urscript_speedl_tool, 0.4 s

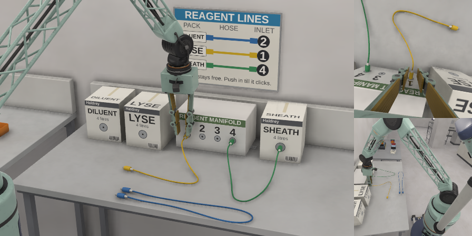R 0 905 2037, 3 100 8, -95 1 32, 31. Base. Camera 1909, -1 39 92, 100 2 0

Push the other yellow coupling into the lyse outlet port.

speedl(in_tool([0.141, 0.072, -0.054, -0.06, -0.01, -0.77]), a=5)
rq_move(211)
set_base([0.000, 0.000, 0.000])
